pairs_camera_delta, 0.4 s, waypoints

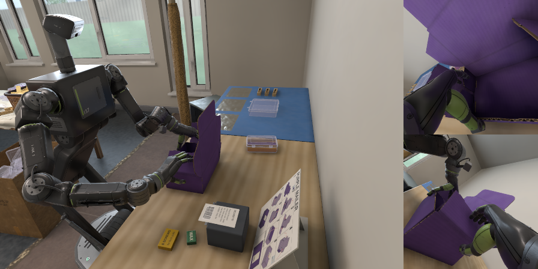R -63 138 946, 65 29 70, 19 -96 21, 69, tips 15 6 125, 21 90 125, 4 89 126, -12 88 121, -27 90 109. L -42 69 1153, 22 86 46, -97 22 6, 96, tips 14 15 120, 21 -109 122, 4 -125 115, -12 -110 119, -28 -108 100. Base. Camera 658, -8 -88 -46

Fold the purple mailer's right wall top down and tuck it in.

R: position x=+6 y=+5 z=+21 rotation rx=-11.2 ry=+3.2 rz=+2.0 grip=-17 thumb thumb_x=+0 thumb_y=+2 thumb_z=+0 index index_x=+1 index_y=-4 index_z=+0 middle middle_x=+0 middle_y=-2 middle_z=+0 ring ring_x=+0 ring_y=+0 ring_z=+0 little little_x=+0 little_y=-1 little_z=+1 | L: position x=+0 y=+8 z=+5 rotation rx=+0.2 ry=-1.0 rz=+1.5 thumb thumb_x=+0 thumb_y=-1 thumb_z=+0 index index_x=+0 index_y=+0 index_z=+0 middle middle_x=+0 middle_y=+9 middle_z=+4 ring ring_x=+0 ring_y=+0 ring_z=+0 little little_x=+0 little_y=+0 little_z=+0 | base forward=+0 left=+0 turn_left=+0.0
